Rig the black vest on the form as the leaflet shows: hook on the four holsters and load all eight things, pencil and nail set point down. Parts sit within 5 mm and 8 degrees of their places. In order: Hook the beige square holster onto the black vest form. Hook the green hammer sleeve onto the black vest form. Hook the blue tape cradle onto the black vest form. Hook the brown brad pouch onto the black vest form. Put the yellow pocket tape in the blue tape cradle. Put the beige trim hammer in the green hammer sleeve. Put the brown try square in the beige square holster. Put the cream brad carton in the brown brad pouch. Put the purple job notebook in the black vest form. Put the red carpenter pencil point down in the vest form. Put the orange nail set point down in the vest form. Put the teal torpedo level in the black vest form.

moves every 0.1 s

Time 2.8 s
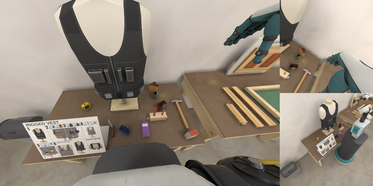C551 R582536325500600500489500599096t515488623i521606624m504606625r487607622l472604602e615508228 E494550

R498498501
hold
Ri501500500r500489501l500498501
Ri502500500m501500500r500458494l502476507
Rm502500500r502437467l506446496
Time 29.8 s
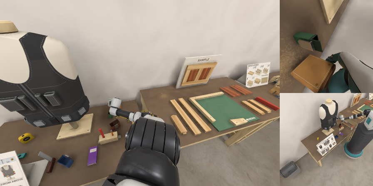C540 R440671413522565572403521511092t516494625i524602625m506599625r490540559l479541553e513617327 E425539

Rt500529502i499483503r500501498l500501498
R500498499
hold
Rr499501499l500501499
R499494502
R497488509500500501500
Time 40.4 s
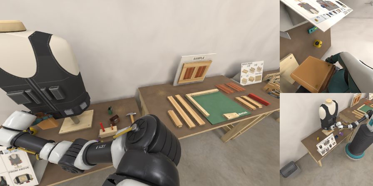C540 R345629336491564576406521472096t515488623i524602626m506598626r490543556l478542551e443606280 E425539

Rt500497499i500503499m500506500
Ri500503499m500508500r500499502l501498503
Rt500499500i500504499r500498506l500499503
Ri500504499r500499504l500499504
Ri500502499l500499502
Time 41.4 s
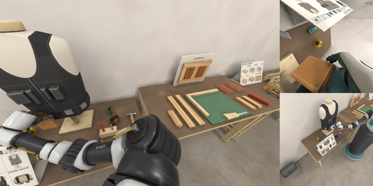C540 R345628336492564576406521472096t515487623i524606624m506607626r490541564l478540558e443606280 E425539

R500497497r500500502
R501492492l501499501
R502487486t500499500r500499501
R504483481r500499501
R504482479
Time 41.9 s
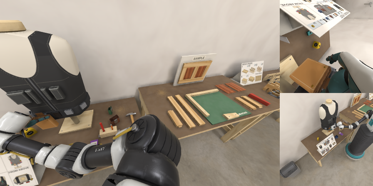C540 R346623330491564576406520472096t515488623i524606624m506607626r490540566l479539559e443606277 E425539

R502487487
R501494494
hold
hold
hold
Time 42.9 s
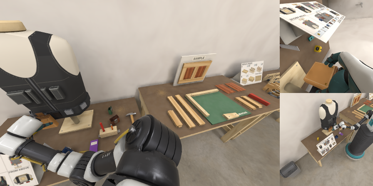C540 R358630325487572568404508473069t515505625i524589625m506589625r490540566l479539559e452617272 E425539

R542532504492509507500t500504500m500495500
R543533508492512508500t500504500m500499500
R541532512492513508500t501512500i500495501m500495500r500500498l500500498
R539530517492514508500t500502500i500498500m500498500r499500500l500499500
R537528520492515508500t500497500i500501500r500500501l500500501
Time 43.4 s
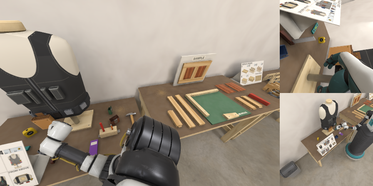C540 R379648331490580559401491495057t515512625i524584626m506585625r490540565l478539559e474631274 E425539

R536526523492515509500m500501500r500500501
R533523525493514509500
R531521528492515508500
R528519529491515508500
R526516530491514508500
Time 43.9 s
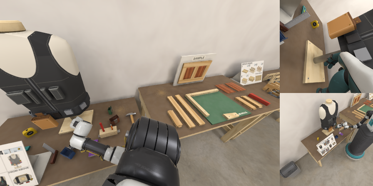C540 R395660346491587548405478523062t515508625i524586626m506586625r490540566l478539560e492636285 E425539

R524514532491514508500
R521511534490515507500
R518508535490515506500
R518506536490515506500
R518504537490515506500
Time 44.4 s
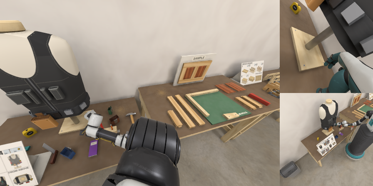C540 R405666364491594533418474552062t515508625i524586626m506586625r490540566l478539560e502633301 E425539

R519503535491515507500
R520501535491515507500
R520500534491515507500
R520499533491515506500
R520500531492515506500
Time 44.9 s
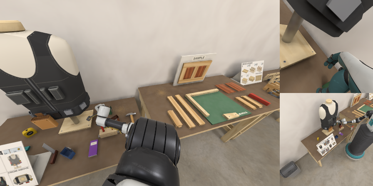C540 R415668382487597520439476576062t515508625i524586626m506586625r490540566l478539560e507627315 E425539

R520499530492515507500
R519498527492515507500
R518497526492516508500
R518498524492516508500
R517498522492515507500
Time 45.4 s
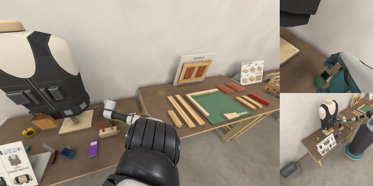C540 R424668396477597510466483592062t515508625i524586626m506586625r490540566l478539560e512621324 E425539

R516498520493515507500
R514498518493515508500
R513499515492515508500
R511498512493514508500
R509498510494513507500
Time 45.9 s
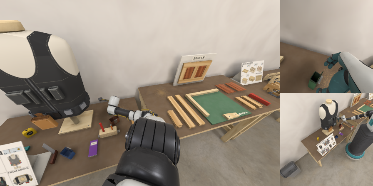C540 R431668404465594504493493600062t515508625i524586626m506586625r490540566l478539560e514616328 E425539

R506499506494511506500
R503498503495508505500
R502498501497506504500
hold
hold
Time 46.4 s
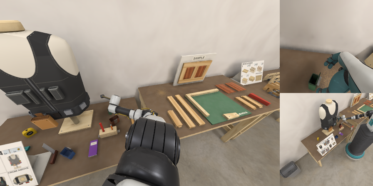C540 R432668406459591502505500600062t515508625i524586626m506586625r490540566l478539560e514615329 E425539

R500498499500500500500
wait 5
R499498499
hold
hold
hold
R497507500t500505500i500496500m500495500
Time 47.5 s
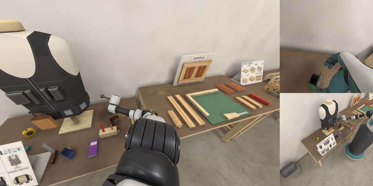C540 R431668406459591502505499600062t515508625i524586626m506586625r490540566l478539560e514615329 E425539

R493516500
R489521499i500495500
R489521499t500506500m500497500r500500499
R490521499500500500500t500499500i500499500m500499500r500501500
R491518500t500499500r500500501
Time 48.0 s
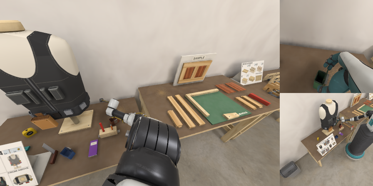C540 R426680406459591502505500600051t515514625i524580626m506580625r490541566l478539560e503620324 E425539

R493514499r500500501
R495510499
R498505499
hold
hold
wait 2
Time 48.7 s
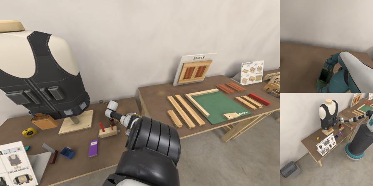C540 R424684406459591502505500600052t515513625i524581626m506580625r490540567l478539560e497620322 E425539

Rt500505500i500495500m500495500
hold
Rt500505500i500495500m500495500
Rt500505500i500494500m500495500
Rt500504500i500494500m500495500
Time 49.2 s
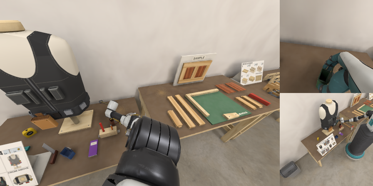C540 R425684406459591502505500600038t515520625i524573626m506573625r490540567l478539560e497621322 E425539

Rt500505500i500494500m500495500
Rt500505500i500494500m500495500
Rt500502500i500498500m500499500r500500499
Rt501512497i499494498m500496498r500500498l501500499
Rt502523493i498490496m499491496r500500497l501500497
Rt503530491i498486496m499487495r500500497
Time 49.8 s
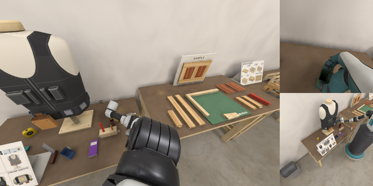C540 R425684406459591502505500600032t515522624i524569625m506570625r490540565l479539558e497621322 E425539

Rt502528491r500500497l501500497
R500493498t502528491i499485496m500487495r500500497
R500485498r500500497l500500498
R500480499500498500500i498484496m500486495r500500497l500500498
R499480498500495499500
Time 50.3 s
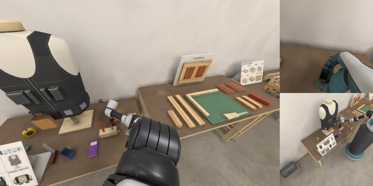C540 R424679406459591502504500600031t515523624i524569625m507569625r490540560l479540554e500620324 E425539

R497485494500490498500i498485496r500501497l500501498
R493491489500485498500
R489494484500481498500
R487496479499480498500t503528491r499501499l500501498
R485496475499480499500
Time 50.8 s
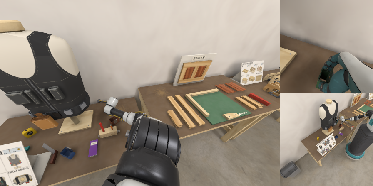C540 R420676400464593491477501597031t515523624i524569625m507569625r490541557l478541552e503619326 E425539

R484496473499481500500
R483497472499481500500r500501499
R483498471499481500500
R482498470499481501500
R483499470499480502500
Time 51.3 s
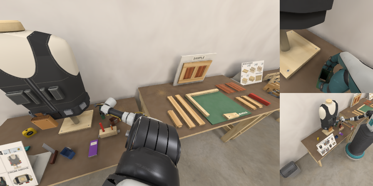C540 R412675385469592478446502584031t515523624i524569625m507569625r490542556l478541551e503619325 E425539

R483501470499480502500
R484502471499481502500
R486504475499482502500
R490506480500484502500
R493506486500487501500
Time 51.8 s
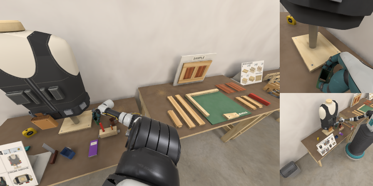C540 R404678371475591467421500561031t515523624i524569625m507569625r490542556l478541551e499620324 E425539

R497505491500490500500
R499502495500494501500
hold
hold
hold
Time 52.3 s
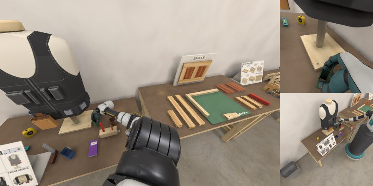C540 R404680369478591465415500553031t515523624i524569625m507569625r490542556l478541551e496619324 E425539

hold
R500498499
R500500499
R500502499500501500500
R501503499t504528491r500501500
R501503498500501500500
R501503498
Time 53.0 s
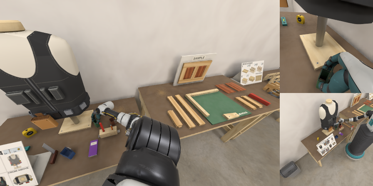C540 R404682369477591465416500554031t516523624i524569625m507569625r490543556l478541551e496620323 E425539

R501503498
R501503499
R500503499
hold
R501500498500501499500
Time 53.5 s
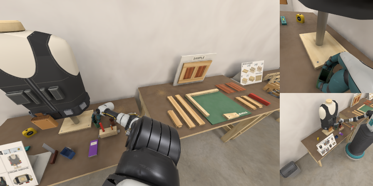C540 R403684369477591465416500554031t516523624i524569625m507569625r490543556l478541551e494620323 E425539

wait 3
Rt501515497i499492498m499493498
Rt499500500i500499500m500499500
Rt500498500i500502500m500502500
Rt500497500i500504500m500504500
Rt500491500i500511500m500511500r500499502l500499501
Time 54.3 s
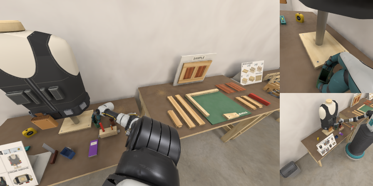C540 R404684369477591465416500555036t516520625i524572626m507572625r490543556l478541551e495620322 E425539

Rt500485500i500516500m500516500r500500504l501498505
Rt499489500i500511500m500511500r500499504l500499504
Rt499495499r500497504l500499503
Rr500498504l500500502
Rr500499505
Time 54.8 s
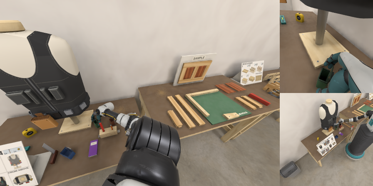C540 R404684369477591465416501555063t515507624i524586626m507586625r490540562l478539556e495620322 E425539

Rl501500502
hold
R501497499t500500501l500500502
Rl500500502
R501494501
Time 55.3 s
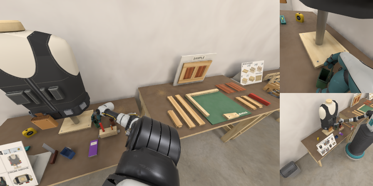C540 R404684369477591465416501555063t515507625i524586626m507586625r490540566l478539559e495620322 E425539

R503487503
R504481505
R505479505
R505478506501500501500
R505477505503499500500
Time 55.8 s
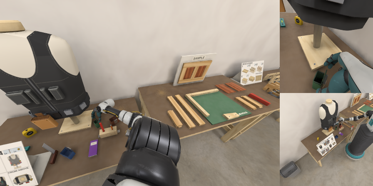C540 R406676372477591466417500555063t515507625i524586626m507586625r490540566l479539559e499618326 E425539

R504478503507498499500
R502482498513497499500
R501486493517497498500
R501488489518497498500
R500490487519498497500
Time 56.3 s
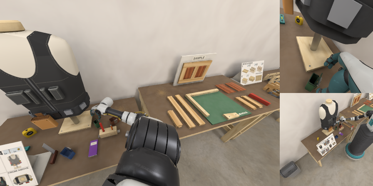C540 R407668372481597487414490550063t515507625i524586626m507586625r490540566l479539559e506620325 E425539

R498493486519499497500
R496496485518500496500
R495500485518502494500
R493503485517504493500
R490505485517505492500
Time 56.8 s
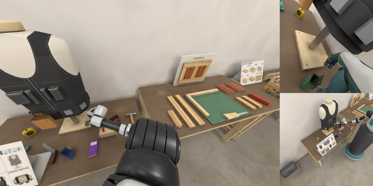C540 R405667366489598519414481547063t515507625i524586626m507586625r490540566l479539559e503629311 E425539

R489506485516506490500
R488507486515506489500
R488507487514505488500
R489507488513505486500
R489506489512505485500
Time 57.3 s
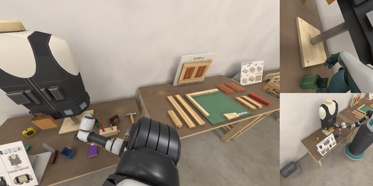C540 R400671360511589543415486551063t515507625i524586626m507586625r490540566l479539559e488633294 E425539

R489504490511505485500
R490502492510504486500
R492500495508503488500
R495498497507502490500
R497497498505502492500
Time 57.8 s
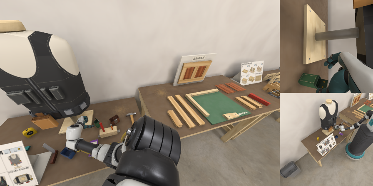C540 R397673358534576556417497555063t515507625i524586626m507586625r490540566l479539559e474630287 E425539

R498497498503501494500
hold
hold
hold
R506507506t500503500i500496500m500495501
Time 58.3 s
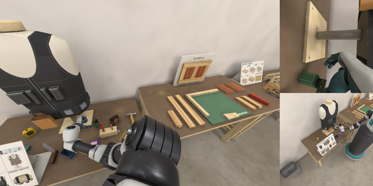C540 R396672358539572557417500556063t515507625i524586626m507585625r490540566l479539559e471628287 E425539

R512517513
R515522518t500503500i500496500m500496500
R514521518t500503500
R512518515t500500499m500499500
R509513510t500506499i499496499m500496499r500500499l500500499
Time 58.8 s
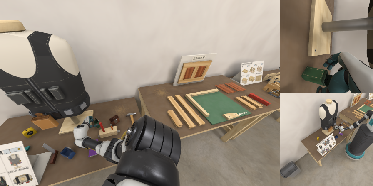C540 R403684366539572557417500556054t515511624i524581626m507580626r490540566l479539559e474628292 E425539

R504506504t500502500i500499500m499500500r500500501l501500500
Rm500501500r500500501l500500501
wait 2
Rr500500499
R501498500t500505500i500495500m500495500
hold
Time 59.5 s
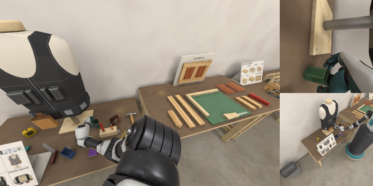C540 R403685367539572557417500556049t515514625i524579626m506579625r490540566l478539560e474628293 E425539

R501498499t500505500i500494500m500495500
Rt500504500i500494500m500495500
Rt500504500i500494500m500495500
Rt500504500i500494500m500495500
Rt500505500i500494500m500495500
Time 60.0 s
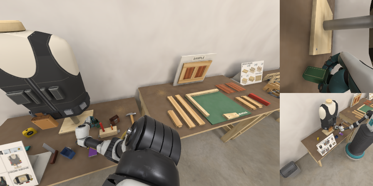C540 R403685367539572557417500556035t515520625i524570626m506571625r490540566l478539560e474628293 E425539

Rt500501500i499498500m500499500
Rt501512497i499494498m500496498r500500499l501500499
Rt502523493i498489496m499491496r500500497l501500497
Rt503530490i498485495m499487495
Rr500500497l501500497
